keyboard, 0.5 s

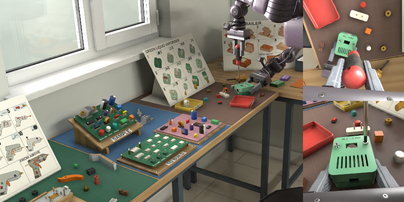R 441 721 1982, -81 45 -38, -42 1 91, 66. L 399 529 1988, 1 100 0, -59 0 81, 33. Base. Camera 1478, -2 36 93, 100 6 0

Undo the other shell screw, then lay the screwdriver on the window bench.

R> x10 L> d6 s1 q60 j1 x10
